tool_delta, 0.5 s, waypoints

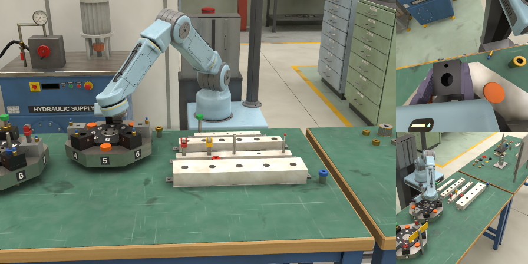R -270 554 1429, -5 53 85, 100 1 5, 48. Base. Camera 655, 0 40 92, 100 0 0

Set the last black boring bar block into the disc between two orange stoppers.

R493499504500500501487 B500500500
